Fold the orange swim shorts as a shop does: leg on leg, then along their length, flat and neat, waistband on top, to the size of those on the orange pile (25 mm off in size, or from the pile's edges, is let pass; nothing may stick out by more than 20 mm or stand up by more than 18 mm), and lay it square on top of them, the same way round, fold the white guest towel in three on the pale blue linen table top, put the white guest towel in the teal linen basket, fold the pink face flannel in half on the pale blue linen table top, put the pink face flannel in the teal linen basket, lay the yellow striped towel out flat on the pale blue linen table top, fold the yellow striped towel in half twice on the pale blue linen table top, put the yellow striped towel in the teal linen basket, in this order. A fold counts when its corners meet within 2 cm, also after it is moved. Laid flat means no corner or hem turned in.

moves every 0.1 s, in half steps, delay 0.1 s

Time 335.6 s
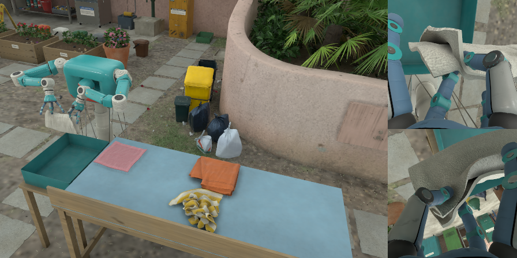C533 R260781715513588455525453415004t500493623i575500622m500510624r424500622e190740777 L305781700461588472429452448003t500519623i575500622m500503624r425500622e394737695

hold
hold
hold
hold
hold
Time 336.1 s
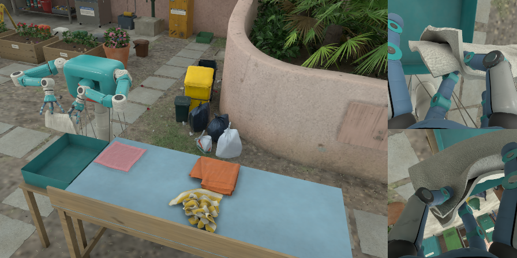C533 R260781715513588455525453415004t500493623i575500622m500510624r424500622e190740777 L305781700461588472429452448003t500519623i575500622m500503624r425500622e394737695

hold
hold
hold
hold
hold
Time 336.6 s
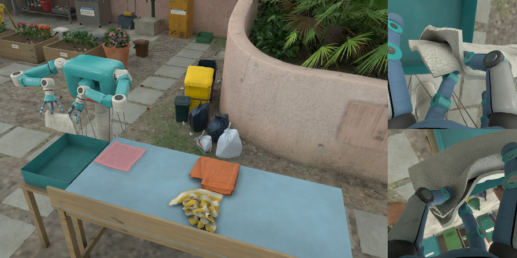C533 R260781715513588455525453415004t500493623i575500622m500510624r424500622e190740777 L305781700461588472429452448003t500519623i575500622m500503624r425500622e394737695

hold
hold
R510502496 L504502500
R516500488498500502500 L510502490498498500500
R521500479 L517502481
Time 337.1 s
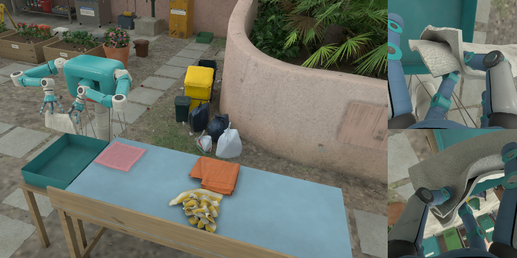C533 R260781714513588455525453415004t500493623i575500622m500510624r424500622e190740776 L306781699461588472429452448003t500519623i575500622m500503624r425500622e395737695

R523500473498498502500 L521502475496498498500
R527500465498498502500 L523502469496498498500
R529500459496498502500 L525502463496498498500
R531500455496500504500 L525502457496498500500
R529498453m500465471 L525502455496498500500
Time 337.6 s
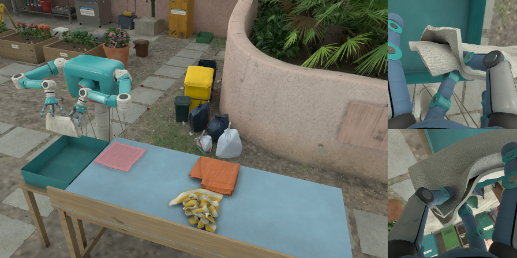C533 R265781705512587453526451417004t500493623i575500622m500510624r424500622e196741768 L311781690462587468430451448003t500519623i575500622m500503624r425500622e403735696

R527500453498498504500 L523502455496498500500
R525500453496498504500 L519502455496498498500
R521500453 L515502456496498498500
R519500453496498502500 L513502456496496500500
R514500452 L511502454494496500500
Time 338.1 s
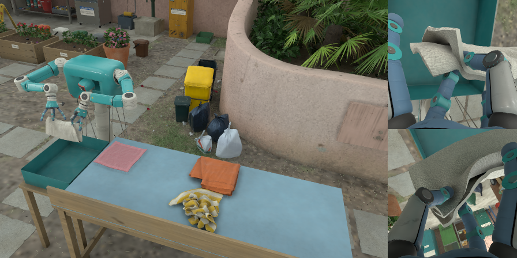C533 R271781691510586450527450418004t500493623i575500622m500510624r424500622e205741759 L317782677463586465431450449003t500520623i575500622m500503624r425500622e411734698

R510500452498500504500 L507504456
R511500454496500504500 L505504456496500498500
R513502456 L505502456496500498500
R513502456496498502500 L503502458494500500500
R515500456496498502500 L501502458
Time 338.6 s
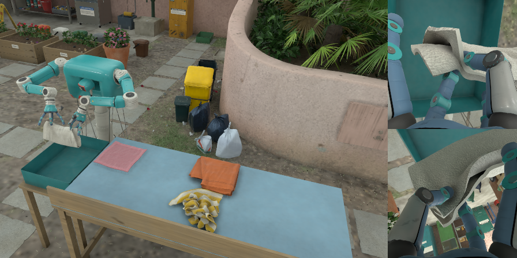C533 R273781676508585448529448420004t500493623i575500622m500510624r424500622e213740753 L319782663465585461431448450003t500520623i575500622m500503624r425500622e413733698

R515500458496498504500 L499502458496500500500
R517500457496496502500 L497502460496502500500
R521498459496494502500 L495502462496502500500
R525498461496494502500 L491500464494502500500
R529498465494492502500 L487500466494504500500
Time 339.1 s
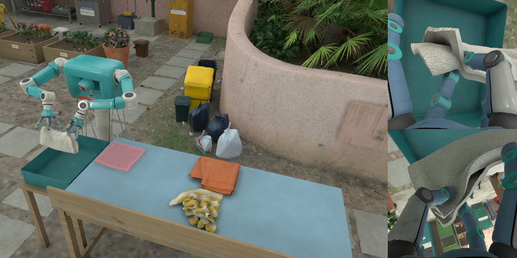C533 R274782661505584445530446421004t500493623i575500622m500510624r424500622e222739747 L320783648465583457431446451003t500520623i575500622m500503624r425500622e411733698

R533494467494488502500 L485502470496506500500
R539492471494486500500 L481500475496506500500
R547490476494486500500 L477500481496508502500
R556488486494484498500 L472500491496510502500
R562484496 L470498499
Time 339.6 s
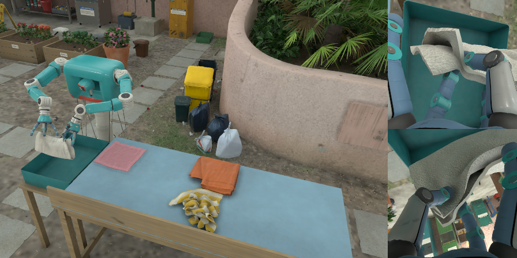C533 R273783645503582443530445422004t500493623i575500622m500510625r424500622e233738743 L318784633466582454431445453003t500520623i575500622m500503624r425500622e405734696

R570480506494480496500 L470496509496510500500
R577478516 L469494521
R581476527 L471496533
R583474537494480494500
L473494545500514502500
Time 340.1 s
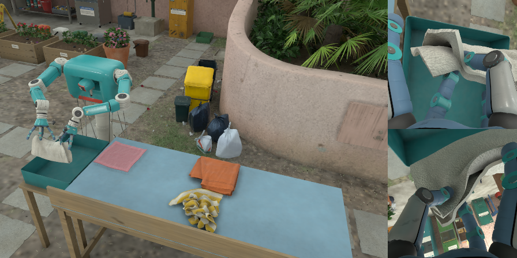C533 R271784637501582442531445422004t500493623i575500622m500510625r424500622e240737741 L317784625467581451432444453003t500520623i575500622m500503624r425500622e400734695

R585474541 L471494545
hold
hold
hold
hold
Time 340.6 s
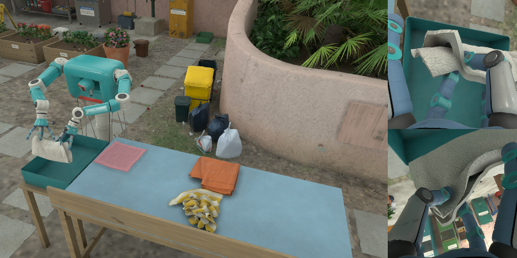C533 R271784637501581442531444423004t500493623i575500622m500510625r424500622e240737741 L317785625466581452432444454003t500520623i575500622m500503624r425500622e400734695

hold
hold
hold
hold
hold
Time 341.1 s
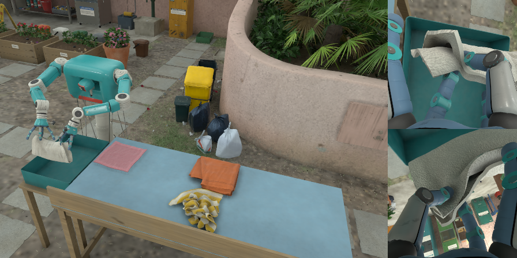C533 R271784637501581442531444423004t500493623i575500622m500510625r424500622e240737741 L317785625466581452432444454003t500520623i575500622m500503624r425500622e400734695

hold
hold
hold
R585476539e560514490 L471502545e442532496
R585486537494480494500e562532490 L471514545e442548496
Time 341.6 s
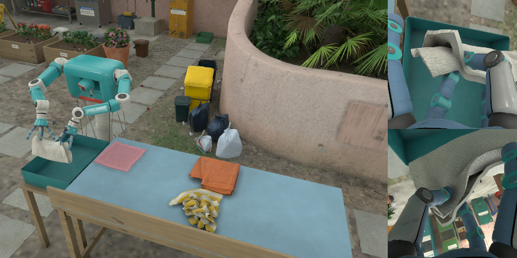C533 R271784637501581442531444423004t500493623i575500622m500510625r424500622e240737741 L317785625466581452432444454003t500520623i575500622m500503624r425500622e400734695

R581500535492478494500e562548490 L473528543e444562496
R577508532e560552492 L475534539500512502500e444564496
R575514530490478496500e560552490 L475546539e444568496
R573508530e558546488 L475542537500510502500e444566494
R573500528e556538488 L475532537e446560494
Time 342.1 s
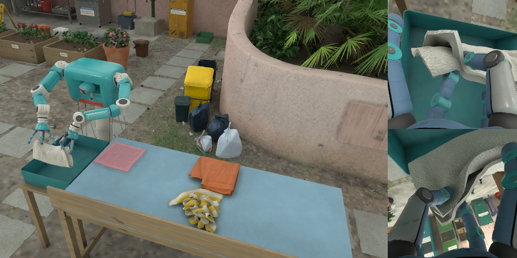C533 R271794637501581442531444423004t500493623i575500622m500510625r424500622e241751741 L317795625466581452431444453003t500520623i575500622m500503624r425500622e400746695

R571494528490480496500e554532486 L477526537e448556494
R569494526e552530486 L479530537e448556494
R567494524e550528486 L479530535e448554494
R565494522490480496500e550526486 L479530533498508502500e448552494
R563492522e548526484 L479528531e448552492
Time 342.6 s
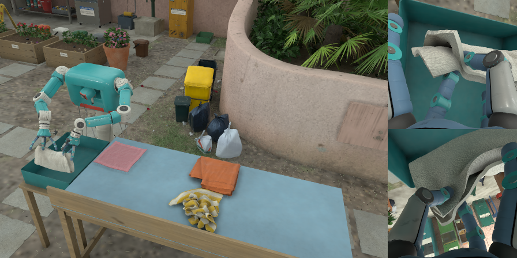C533 R271805638501582442530445423004t500493623i575500622m500510625r424500622e242764741 L317806625466581452431444453003t500520623i575500622m500503624r425500622e400758695

R561494522490482496500e544528485 L481528531e448554492
R557496520e544528485 L483532529e450556492
R555498518488484498500e544528485 L483534527500508502500e450556492
R555498518e544528485 L483532527e450556492
R553494516e542524485 L485528526e452552492
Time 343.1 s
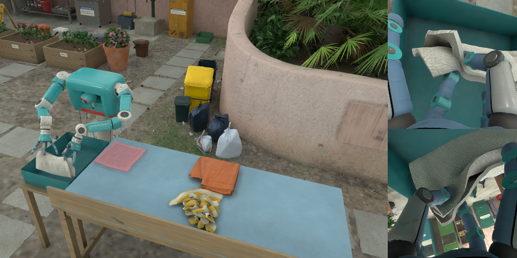C533 R271815638501581442530445423004t500493623i575500622m500510625r424500622e242777740 L317816625466581452432444453003t500520623i575500622m500503624r425500622e400769694

R549494516490486496500e540522485 L487530524500506500500e452552492
R546496515e538524485 L487530522e452552492
R544500515e538528485 L487532522e454554489
R540496515490488498500e537528483 L489528520e456554489
R538488513e535524483 L491520518498504502500e458550489
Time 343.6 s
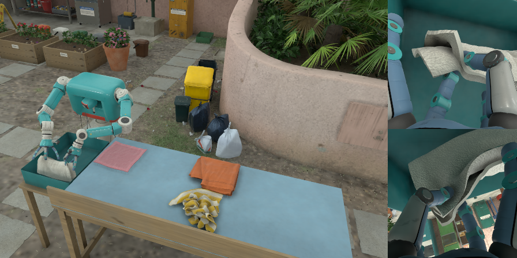C533 R271825637501581442531444423004t500493623i575500622m500510625r424500622e242790740 L317826625467581452431444453003t500520623i575500622m500503624r425500622e400780692

R536478513e535510483 L491508518e458538489
R536468513490490498500e534492485 L491498518
R536462513e534478487
hold
hold
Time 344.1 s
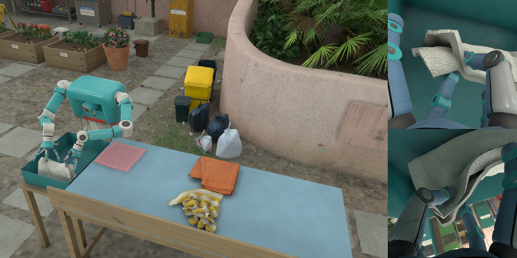C533 R271828638501581441531444423004t500493623i575500622m500510625r424500622e242798739 L317829625466581451432444453003t500520623i575500622m500503624r425500622e401786692

hold
hold
hold
R534470511 L491500518
R536474511 L491504518
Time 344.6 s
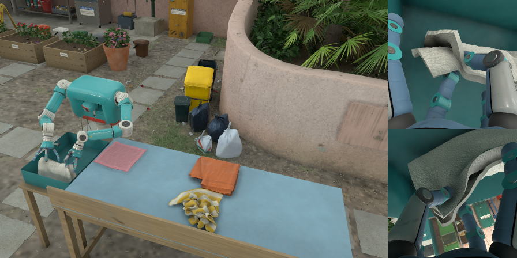C533 R271828638501581441531444423004t500493623i575500622m500510625r424500622e242798739 L317829625466581452432444453003t500520623i575500622m500503624r425500622e401786692

R536478513492488496500 L491510518
R536480515 L491512520502504500500
R538480513 L491514520
R538482513494488498500 L491516520502506500500
R539484517 L493516522
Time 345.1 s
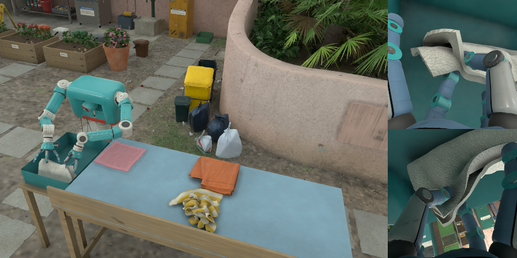C533 R272831638501581442530444423004t500493623i575500622m500510625r424500622e243799739 L317832625467581452432444453003t500520623i575500622m500503624r425500622e400787692

R541482519494490496500 L493514526502504500500
R541480521494490496500 L493512528502504498500
R539482525494490498500 L495512530502504498500
R537484527494490498500 L497514532502504500500
R537484527496490498500 L499514532504504500500
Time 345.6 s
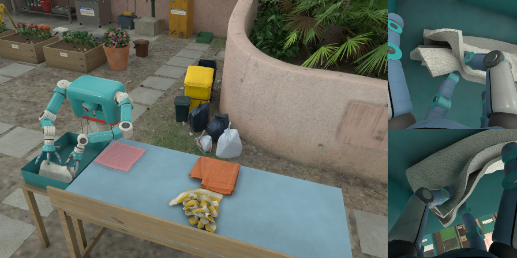C533 R272836640501583445530447421004t500493623i575500622m500510625r424500622e243802740 L318837628468583454430447452003t500520623i575500622m500503624r425500622e401789692

R535486527496490498500 L501512532504502498500
R535488527496490498500 L499512532
R533488527496492498500 L499514530502502498500
R533488525496492498500 L501514528504504498500
R529492523498492498500 L501514526504504498500
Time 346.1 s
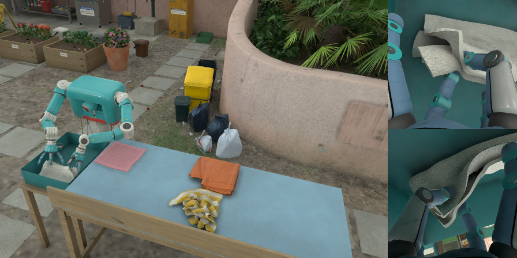C533 R274841645501585447530449419004t500493623i575500622m500510624r424500622e242805742 L319842633470585456430449450003t500520623i575500622m500503624r425500622e403791693

R525494521498492498500 L499516526504502498500
R527494521498492498500 L499516526504502498500
R527494521500492498500 L499514524504502498500
R527494521 L501514524504502498500
R527496521498494498500 L503516524504502498500
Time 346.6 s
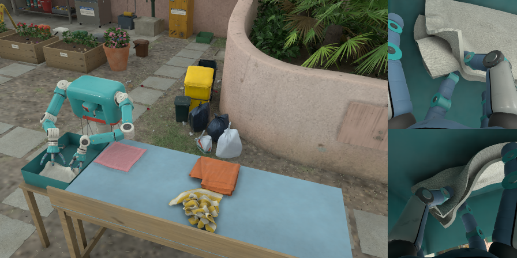C533 R275845649501587451531453417004t500493623i575500622m500510624r424500622e242808744 L320846637472587459428453449003t500520622i575500622m500503624r425500622e403793694

R525496521500494498500 L503518524504502498500
R527496521500494498500 L503518522504500498500
R525496519500494498500 L501516520504500498500
R525496517500492498500 L501514520504502498500
R522494515500492498500 L503514518504502498500
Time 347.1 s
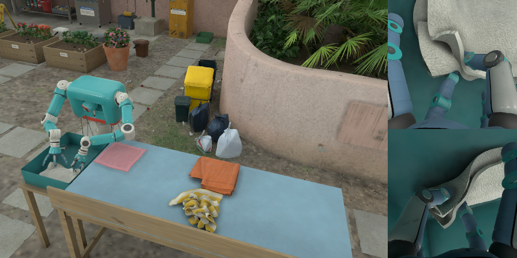C533 R276850653501589454530456415004t500493623i575500622m500510624r424500622e242811745 L321851640474589463427456447003t500519622i575500622m500503624r425500622e404795694

R522492515498494498500 L501512518504502498500
R522488513498494498500 L501508516504500498500
R522486511 L500506514502500498500
hold
L498502508
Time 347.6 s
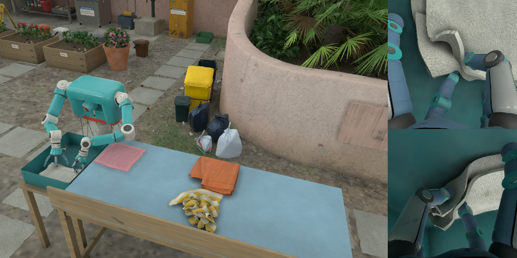C533 R277853655501591458531459414004t500493623i575500622m500510624r424500622e243812745 L322854643475590465427459446003t500519622i575500622m500503624r425500622e404796695

hold
hold
hold
hold
R518480507
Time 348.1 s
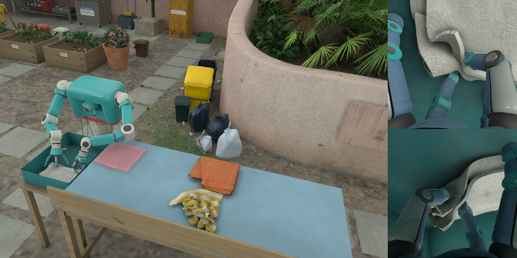C533 R277853655501591458531459414004t500493623i575500622m500510624r424500622e243812746 L322854643476590465426459446003t500519622i575500622m500503624r425500622e404796695

L498498510
R518480507
hold
hold
Lt500492497m500514492
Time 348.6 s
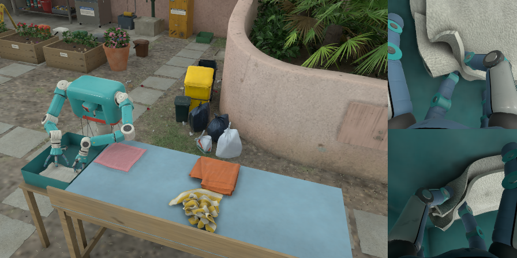C533 R277853655501591458531459414004t500493623i575500622m500510624r424500622e242812746 L322854643476590465426459446003t500519622i575500622m500503624r425500622e404796695

Lt500502501m500494503
hold
Lm500494502
Lm500494502
Lm500494502
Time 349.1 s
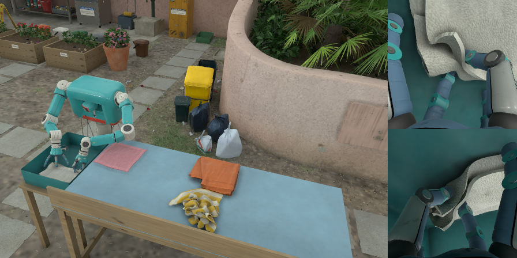C533 R277853655501591458531459414004t500493623i575500622m500510624r424500622e242812746 L322854643476590465426459446011t500522624i575500622m500498626r425500622e404796695

hold
Lm500494502
Lm500494502
Lm500494502
Lm500494502
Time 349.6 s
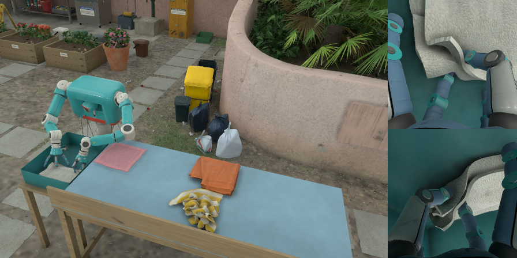C533 R277853655501591458531459414004t500493623i575500622m500510624r424500622e242812746 L322854643476591465426459446014t500522624i575500622m500494628r425500622e404796695

Lm500494502
Lm500494502
Lm500494502
Rt500510492m500479486 Lm500494501
Rt500492499m500505500 Lm500494501
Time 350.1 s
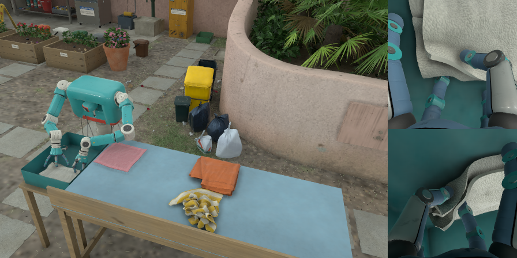C533 R277853655501591458531459414004t500493623i575500622m500510624r424500622e242812746 L322854643475590465426459446022t500522623i575500622m500487630r425500622e404796695

Lm500494501
Rt500491499m500504500
Rt500489500m500501499
R518480505t500487501
Rt500485501
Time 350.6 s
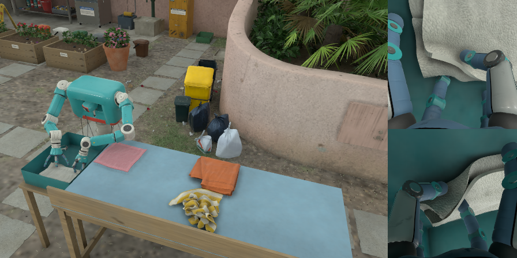C533 R277853655501591458531459414019t500481622i575500622m500513624r424500622e242812746 L322854643476590465426459446022t500522623i575500622m500486630r425500622e404796695

Rt500487501
hold
hold
hold
hold
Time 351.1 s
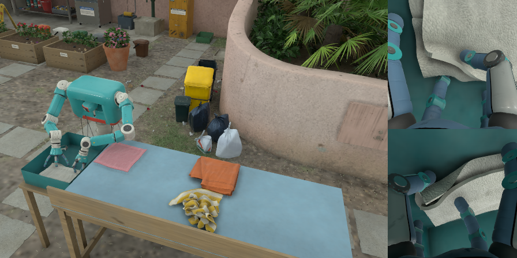C533 R277853655501591458531459414035t500464623i575500622m500513623r424500622e242812746 L322854643476591465426459446022t500522623i575500622m500486630r425500622e404796695

R518480509 L500500508
R518482513496496498500 L502500512
R516484515 L504498514
R517486517 L507498516
R515486518496496498500 L506498514
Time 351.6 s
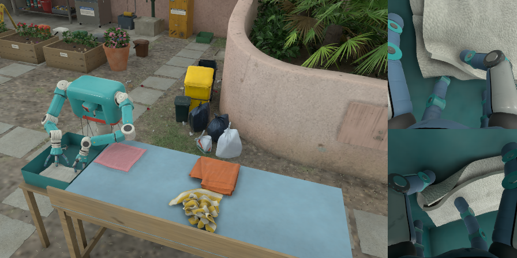C533 R277853656501591458531460414036t500464623i575500622m500513623r424500622e242813746 L323854644475591465426459446022t500522623i575500622m500486630r425500622e405796695

R515486518 L506500514m500494501
R515486518 L506500514
R513488518 L507500516m500494501
R511490518 L507500516
R511492518498498500500 L506500514m500494501
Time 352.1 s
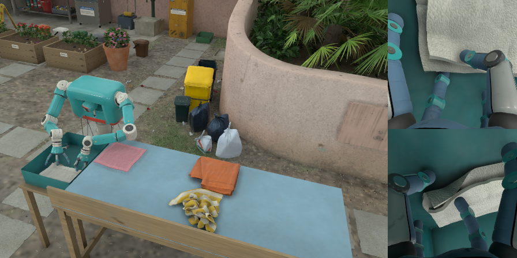C533 R277853659501590457531459414036t500464623i575500622m500513623r424500622e240815748 L324854647475590465426459446023t500522623i575500622m500485630r425500622e407796696

R511492516 L506500512
R508492512 L504500512m500494501
Lm500494501
Lm500494501
R508494506 Lm500494501
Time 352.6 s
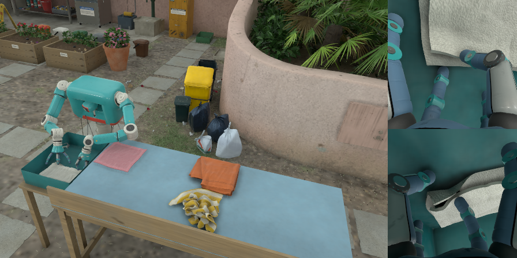C533 R277853662501590457531459414036t500464623i575500622m500513623r424500622e239816749 L325854649475590465426459446025t500522623i575500622m500483631r425500622e409796696

hold
hold
R508492506 Lm500494501
R508486506 L502496504
R508478508500496500500 L502488506502500498500
